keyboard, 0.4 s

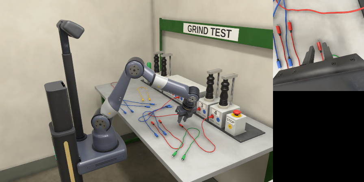R 239 685 1225, -16 90 39, 93 1 37, 28. Base. Camera 1581, -2 37 93, 100 5 0

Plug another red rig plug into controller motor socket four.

> f25 s1
